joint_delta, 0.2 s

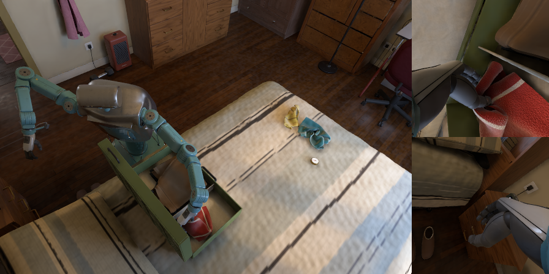R joints 62 116 -34 142 83 -50 44, 468 -369 91, -7 0 -100, 100 2 -7, 42, tips 15 18 124, 21 75 126, 4 75 125. L joints 98 59 -45 46 88 -74 -75, 701 577 55, 19 27 -94, -68 73 7, 32, tips 15 -23 125, 21 -70 125, 4 -70 125. Torso joints 9. Base. Camera 1146 650 1409, -61 -5 -79, -18 98 7

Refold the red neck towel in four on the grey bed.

R497497500499496499502501t500499500i500500500m500500500 L521512470509517497508499t500500500i500500500m500500500 T501 B500500500
